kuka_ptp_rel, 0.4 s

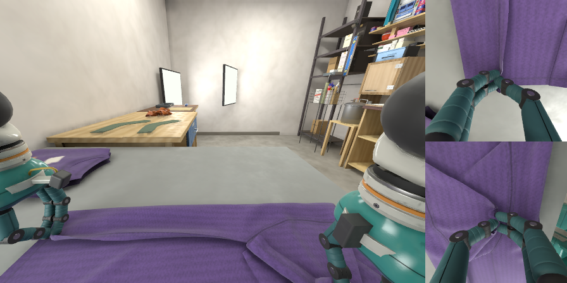R joints 70 62 -82 131 68 -77 -95, 307 -175 33, 2 0 -100, -100 -2 -2, 0, tips 0 -5 142, 12 7 144, -12 7 144. L joints 49 73 -55 112 -107 77 -131, 401 319 29, 5 0 -100, -100 0 -5, 0, tips 0 5 144, 12 -2 147, -12 -3 146. Torso joints 485. Base. Head 0 20. Camera 202 0 282, 94 0 -34, 0 -100 0

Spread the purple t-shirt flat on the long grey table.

R: PTP_REL {A1 0.28, A2 -0.51, A3 0.38, A4 -2.56, A5 5.50, A6 -0.07, A7 -3.14}
R: GRIP(15.0)
R: SET_thumb({thumb_x 0.0, thumb_y -35.4, thumb_z 18.6})
R: SET_index({index_x 0.0, index_y 30.0, index_z 13.1})
R: SET_middle({middle_x 0.0, middle_y 29.6, middle_z 13.1})
L: PTP_REL {A1 1.26, A2 -1.29, A3 -0.44, A4 -2.63, A5 4.04, A6 3.41, A7 -1.99}
L: GRIP(8.8)
L: SET_thumb({thumb_x 0.0, thumb_y 38.6, thumb_z 21.7})
L: SET_index({index_x 0.0, index_y -37.6, index_z 17.1})
L: SET_middle({middle_x 0.0, middle_y -33.5, middle_z 15.7})
